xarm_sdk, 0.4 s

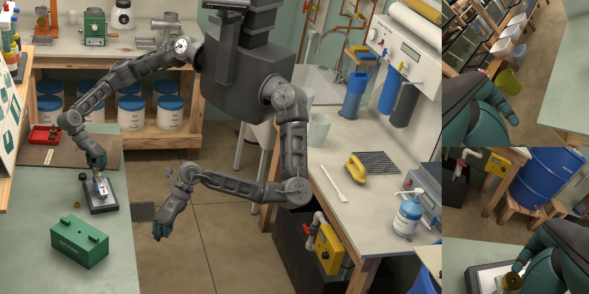R 437 -316 105, 0 0 -100, -39 92 0, 15, tips 15 25 124, 15 68 125, 6 44 74, -10 40 66. L 553 202 188, 1 1 -100, -98 -18 -1, 16, tips 15 -25 124, 15 -69 126, 7 -43 74, -10 -40 66. Base. Camera 1422 1078 1342, -66 -52 -54, -68 73 12
right.set_servo_cartesian([437.5, -315.8, 105.2, 179.8, 0.0, -157.0])
right.set_gripper_position(136)
right.move_thumb(15.1, 25.5, 124.4)
right.move_index(15.2, 68.1, 125.1)
right.move_middle(5.9, 43.7, 74.1)
right.move_ring(-9.7, 40.1, 65.8)
left.set_servo_cartesian([553.3, 201.6, 187.8, -179.6, 0.3, -79.8])
left.set_gripper_position(138)
left.move_thumb(14.6, -25.3, 124.3)
left.move_index(15.0, -68.6, 125.6)
left.move_middle(6.6, -43.2, 73.9)
left.move_ring(-9.7, -40.1, 66.0)
base.move(0.0, 0.0, 0.0)

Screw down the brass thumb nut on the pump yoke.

right.set_servo_cartesian([437.5, -317.0, 105.4, 180.0, -0.4, -111.4])
right.set_gripper_position(131)
right.move_thumb(15.1, 25.4, 124.4)
right.move_index(15.0, 66.8, 125.0)
right.move_middle(6.2, 43.5, 74.0)
right.move_ring(-9.8, 40.1, 65.6)
left.set_servo_cartesian([553.4, 201.6, 187.9, -179.6, 0.2, -79.8])
left.set_gripper_position(136)
left.move_thumb(14.6, -25.4, 124.3)
left.move_index(14.9, -68.9, 125.6)
left.move_middle(5.7, -43.0, 74.0)
left.move_ring(-9.8, -40.1, 66.1)
base.move(0.0, -0.1, 0.0)
